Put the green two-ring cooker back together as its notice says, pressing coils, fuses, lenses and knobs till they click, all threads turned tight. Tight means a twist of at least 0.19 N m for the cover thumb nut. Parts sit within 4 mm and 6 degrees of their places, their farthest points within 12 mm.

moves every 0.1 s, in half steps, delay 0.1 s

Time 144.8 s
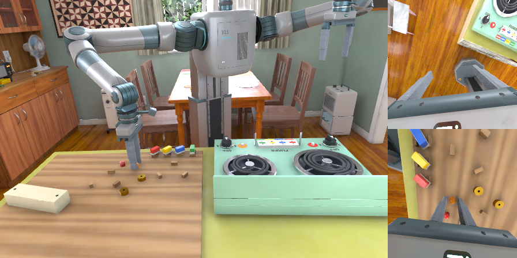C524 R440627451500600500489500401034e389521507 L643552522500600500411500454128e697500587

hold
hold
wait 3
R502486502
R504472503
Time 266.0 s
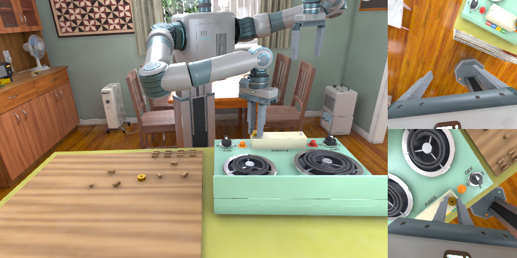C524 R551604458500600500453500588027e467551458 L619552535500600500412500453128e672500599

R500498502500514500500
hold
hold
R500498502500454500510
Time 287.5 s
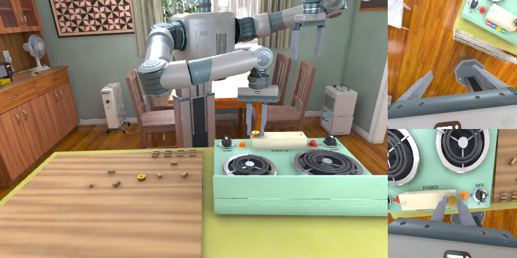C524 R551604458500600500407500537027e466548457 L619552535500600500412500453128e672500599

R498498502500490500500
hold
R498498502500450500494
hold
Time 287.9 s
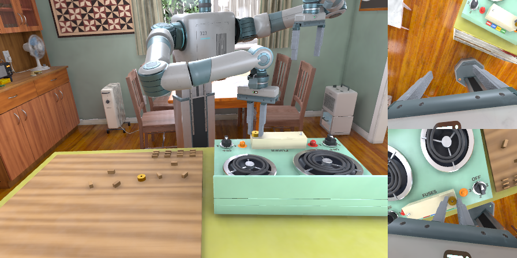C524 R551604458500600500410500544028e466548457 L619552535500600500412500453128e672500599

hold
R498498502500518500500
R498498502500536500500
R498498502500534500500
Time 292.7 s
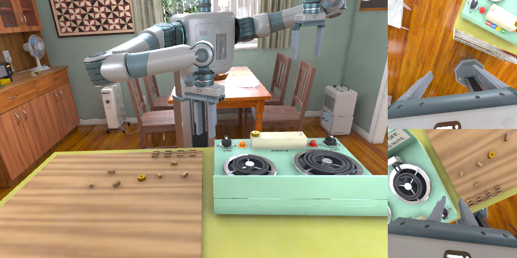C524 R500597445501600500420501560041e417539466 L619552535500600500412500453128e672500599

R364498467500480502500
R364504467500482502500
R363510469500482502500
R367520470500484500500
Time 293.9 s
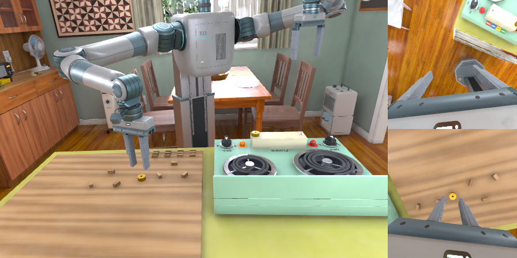C524 R449618431500600500409500541041e386537488 L619552534500600500412500453128e672500599

hold
hold
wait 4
R504496503
hold
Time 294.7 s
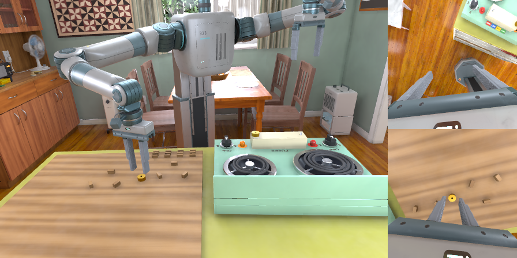C524 R449620431500600500409501541041e386537488 L619552534500600500412500453128e672500599

hold
hold
R499486504
R499472504
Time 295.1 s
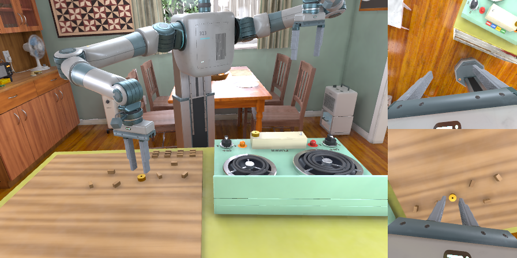C524 R449619431500600500409501541041e386537488 L619552534500600500412500453128e672500599

R500444502
R500422502
R500408502502500502500
R500406502
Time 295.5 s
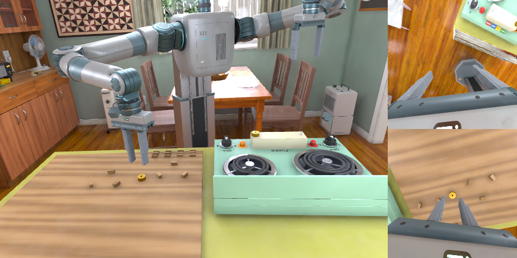C524 R449608431500600500409500541041e385534488 L619552534500600500412500453128e672500599

R502424502
R502446502500500500500
R499472504
R500486502
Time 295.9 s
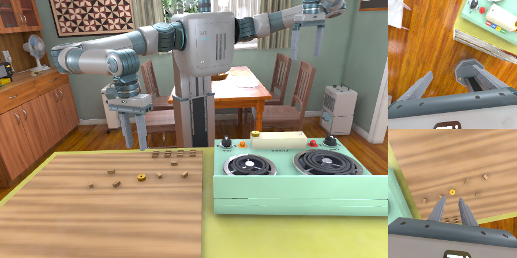C524 R449597432500600500409500541041e385532488 L619552534500600500412500453128e672500599

hold
hold
hold
R500520502
R499540504
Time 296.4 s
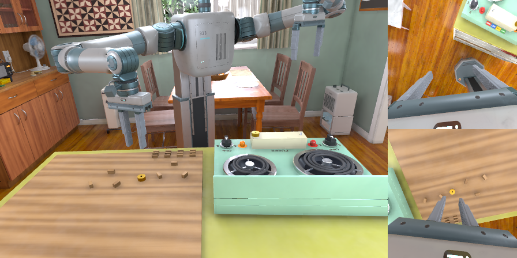C524 R449597431500600500409500541041e385532488 L619552534500600500412500453128e672500599

R499556504
R500558502
R502560502
R502560502e507508493
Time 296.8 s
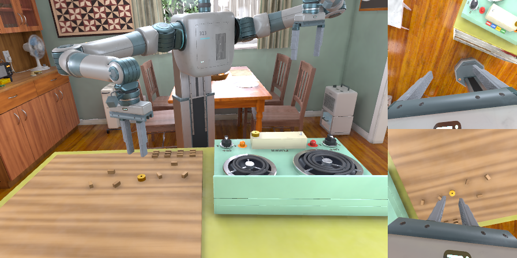C524 R449607431500600500409500541041e386535488 L619552534500600500412500453128e672500599

R502560502e510510492
R500558502e507514495
R499560504
R499558504
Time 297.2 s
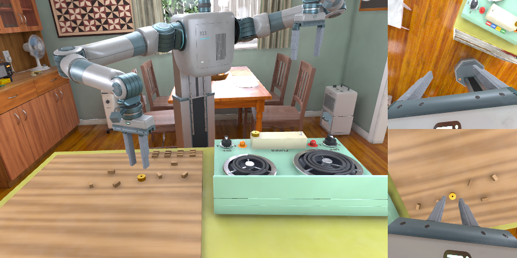C524 R449618431500600501409500541041e387537487 L619552534500600500412500453128e672500599

R500546502
R500530502
R500520502
R502516502
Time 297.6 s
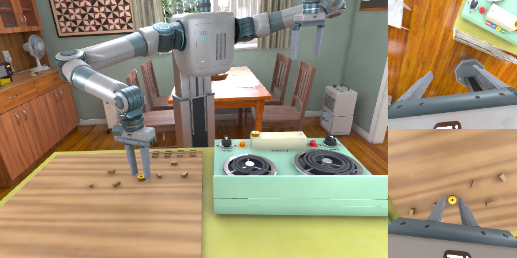C524 R449626431500600501409500541041e388539487 L619552534500600500412500453128e672500599

R502510502
hold
hold
hold
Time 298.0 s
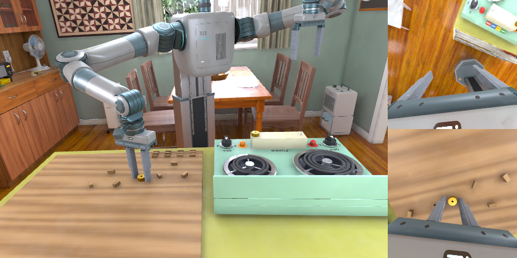C524 R449628431500600500409500541041e388540487 L619552534500600500412500453128e672500599

R500498502500500500460
hold
hold
hold
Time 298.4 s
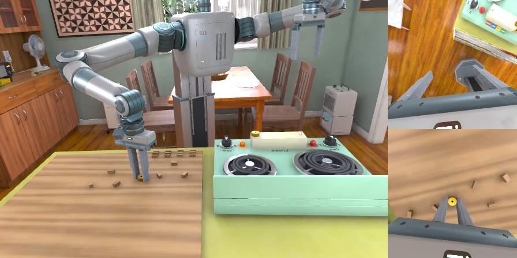C524 R449628431500600500409500541026e388540487 L619552534500600500412500453128e672500599

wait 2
R502484502
R504468503
R513442504500498500500
R527422507500494500500
R551414509500490500500
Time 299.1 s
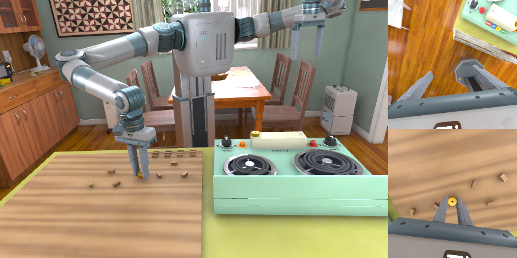C524 R450622432500600500409500540026e388538487 L619552534500600500412500453128e672500599

R575416514500484500500
R598428518500476500500
R614440519500470500500e567506443
R626454521500466500500e579506437
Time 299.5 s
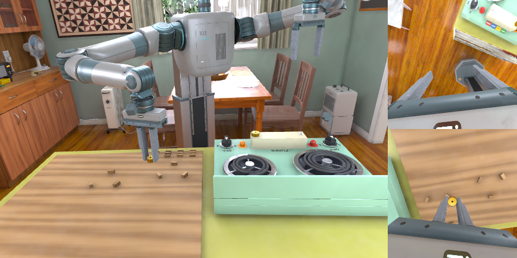C524 R464608434500600500405500530026e395538480 L619552534500600500412500453128e672500599

R632464522500464500500
R634474525500460500500
R636480525500456500500
R634484525500454500500
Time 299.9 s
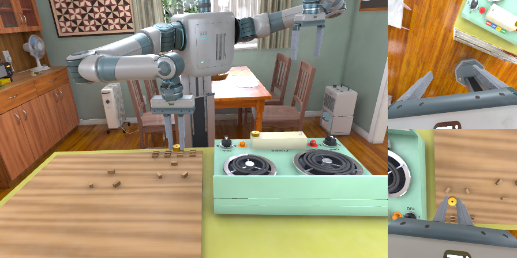C524 R487603438500600500400500508026e411540469 L619552534500600500412500453128e672500599

R634486523500454500500
R632486522500454498500
R632486522500454498500
R630486524500452498500
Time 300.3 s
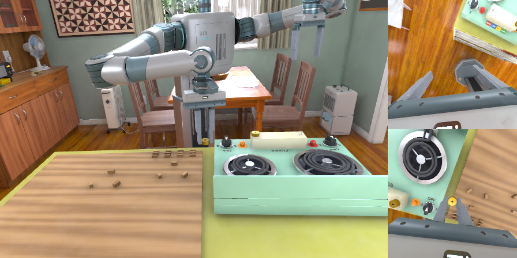C524 R511600441499600501402500479026e431542461 L619552534500600500412500453128e672500599

R630486524498452500500
R630486524498452500500
R630488522500454500500
R632486522500454500500e634486488
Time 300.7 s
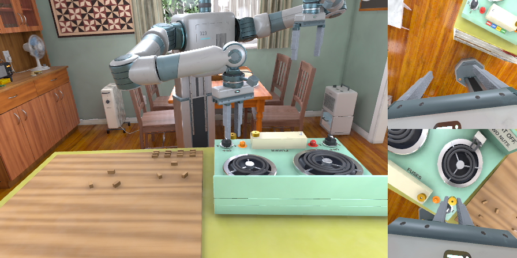C524 R534599445499600500412499452026e453542456 L619552534500600500412500453128e672500599

R634486523500454498500
R634486525498456498500
R634488523498458498500
R634490523498460498500
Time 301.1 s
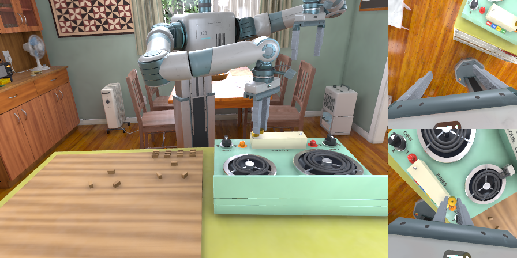C524 R558597449499600501429500430026e477539457 L619552535500600500412500453128e672500599

R632494522498462500500
R626500523498468500500
R612506521498472498500
R583510515498482498500
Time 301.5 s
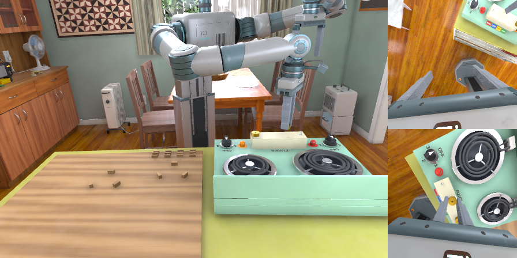C524 R581596453498600500446500416026e500537462 L620552535500600500412500453128e672500599

R552514507498488498500
R522512502
R506506501
hold
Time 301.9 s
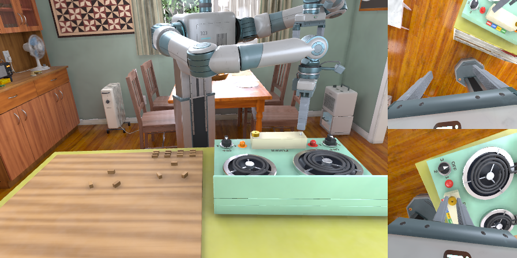C524 R590599455499600500453499412026e506537465 L620552535500600500412500453128e672500599

hold
hold
hold
hold
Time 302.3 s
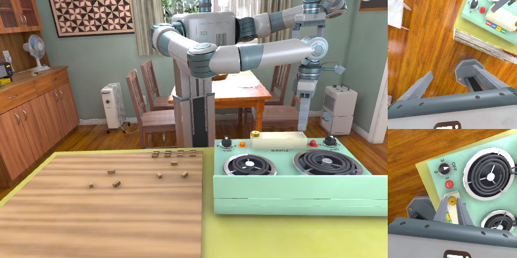C524 R591599455499600500453499412026e506537465 L620552535500600500412500453128e672500599

R494498501
R492498501
hold
hold
hold
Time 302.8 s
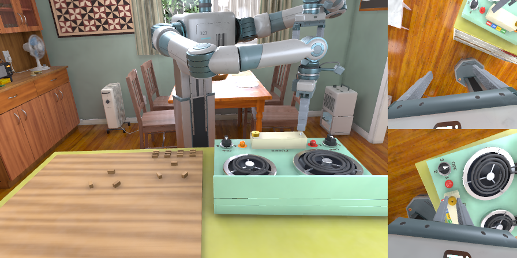C524 R590599454500600500452500412026e505537464 L619552535500600500412500453128e672500599

R498506502
R500514502
R498518502
R498518502
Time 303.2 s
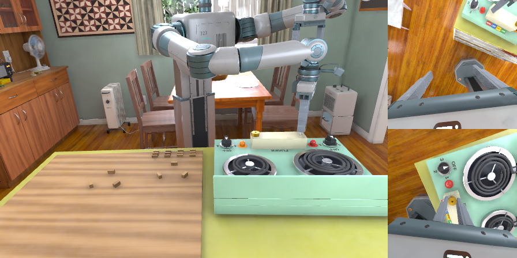C524 R590601455499600500452500412026e506538465 L619552535500600500412500453128e672500599

hold
hold
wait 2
R498502502
R498506502500508500500
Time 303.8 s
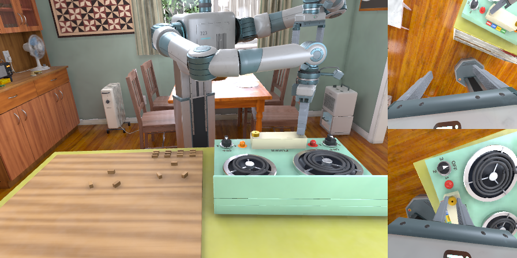C524 R590603455499600500452500412026e506539465 L619552535500600500412500453128e672500599

R496506501500544500500
R498502502500588500500
R498502502500618500500
R498502502498630500500
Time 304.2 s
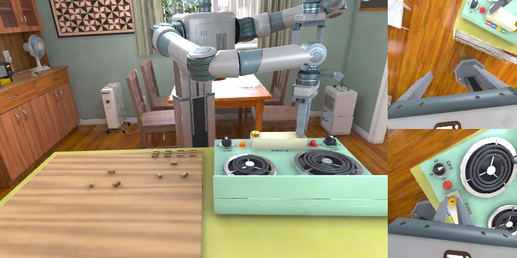C524 R590603455499600500427499432026e506541465 L619552535500600500412500453128e672500599

R498502502498634500500
R498502502498634500500
R498502502498634500500
R498502502498628500500
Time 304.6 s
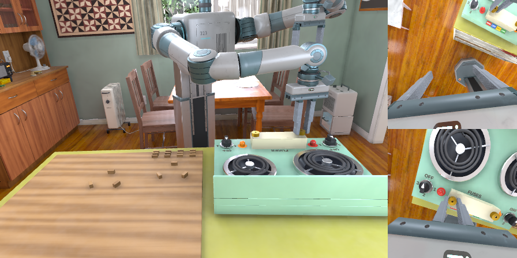C524 R590603455499600500400499505026e506543466 L619552535500600500412500453128e672500599

R498502502498604500500
R498502502500576500500
R498500502500556500500
R498500502500548500500
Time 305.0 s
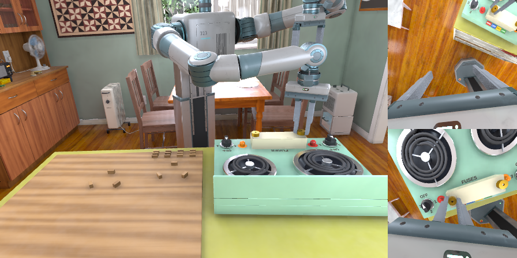C524 R590604455499600500420499560026e507545466 L619552535500600500412500453128e672500599

R498500502498546500500
R498500502498550500500
R498500502498574500500
R498500502498596498500e504526509
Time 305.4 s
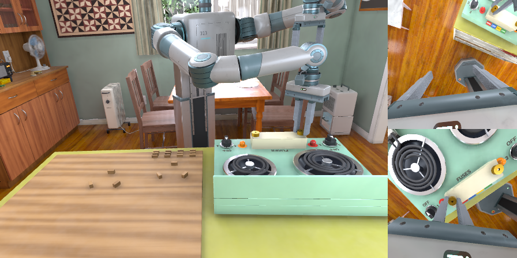C524 R590604455499600500441499581026e507546467 L619552535500600500412500453128e672500599

R498500502498578498500
R498500502500544498500
hold
hold
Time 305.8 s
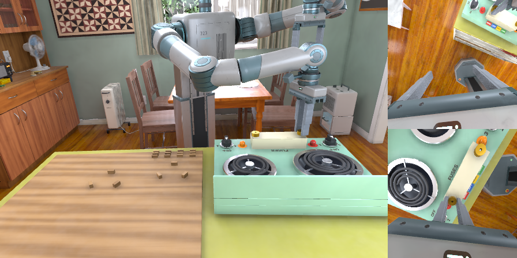C524 R590604455499600500478500598026e507549467 L619552535500600500412500453128e672500599

hold
R498502502500500500510
R498502502500500500509
R496502501
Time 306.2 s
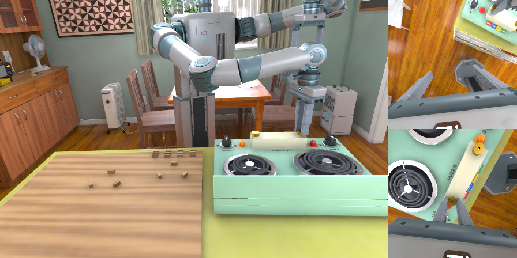C524 R590604455499600500479500598036e507549468 L619552535500600500412500453128e672500599

hold
R496496501500492500500
R498496502500454500500
R498498502500410500500
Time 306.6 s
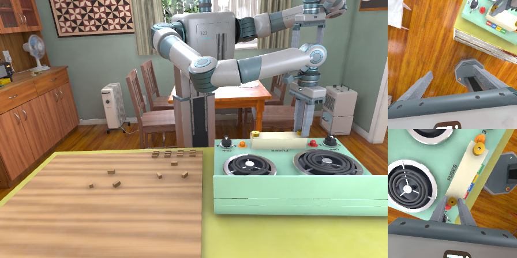C524 R590604455499600500475499597035e507549467 L619552535500600500412500453128e672500599

R498498502500380500500
R498498502502368500500
R496498501502364500500
R498498502502364498500
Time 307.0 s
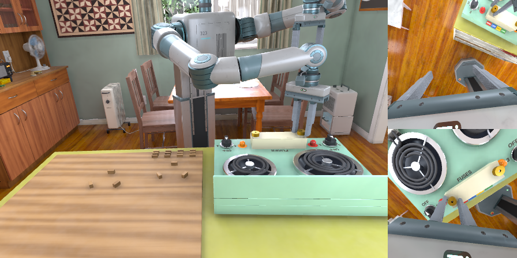C524 R590604455499600500418499558035e507545466 L619552535500600500412500453128e672500599

R496498501500364498500
R498498502500364500500
R496496499500364500500
R498496500502364500500
